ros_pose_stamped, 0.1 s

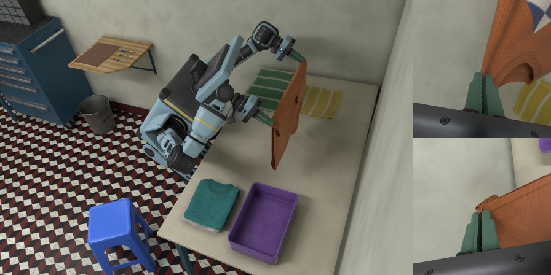R 599 -241 1196, 86 0 -50, -50 1 -86, 3. L 600 204 1194, 86 -1 -51, -51 0 -86, 3. Base. Camera 909 -1165 2118, -39 59 -70, 89 43 -13
right_pose: {position: {x: 0.5986, y: -0.2409, z: 1.1961}, orientation: {x: -0.609, y: 0.617, z: -0.350, w: 0.355}}
right_gripper: {position: 0.0028}
left_pose: {position: {x: 0.5998, y: 0.2039, z: 1.1937}, orientation: {x: -0.611, y: 0.616, z: -0.355, w: 0.348}}
left_gripper: {position: 0.0032}
base: {forward: 0.0000, left: 0.0000, turn_left: 0.000}

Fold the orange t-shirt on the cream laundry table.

right_pose: {position: {x: 0.5965, y: -0.2404, z: 1.1843}, orientation: {x: -0.610, y: 0.621, z: -0.348, w: 0.347}}
right_gripper: {position: 0.0000}
left_pose: {position: {x: 0.5987, y: 0.2046, z: 1.1829}, orientation: {x: -0.614, y: 0.620, z: -0.348, w: 0.343}}
left_gripper: {position: 0.0009}
